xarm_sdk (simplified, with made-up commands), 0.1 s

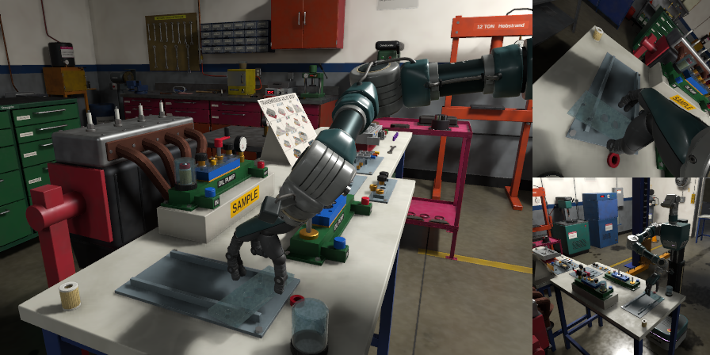R 521 142 48, -1 -1 -100, 98 -18 -1, 66, tips 15 6 125, 24 88 125, 6 87 125, -10 40 66, -21 39 59. Base. Camera 268 651 392, 41 -87 -28, -91 -42 -1
arm.set_servo_cartesian([521.3, 142.3, 48.1, -179.7, 0.4, 79.7])
arm.set_gripper_position(589)
arm.move_thumb(14.8, 5.8, 124.5)
arm.move_index(23.7, 87.5, 125.2)
arm.move_middle(6.0, 87.1, 125.1)
arm.move_ring(-9.7, 39.7, 66.1)
arm.move_little(-21.3, 38.9, 59.2)
base.move(0.0, 0.0, 0.0)

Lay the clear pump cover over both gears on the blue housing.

arm.set_servo_cartesian([521.9, 142.8, 35.7, -179.7, 0.4, 79.8])
arm.set_gripper_position(588)
arm.move_thumb(14.9, 5.9, 124.5)
arm.move_index(23.6, 87.0, 125.2)
arm.move_middle(6.0, 86.7, 125.1)
arm.move_ring(-9.8, 39.7, 66.3)
arm.move_little(-21.1, 39.5, 58.6)
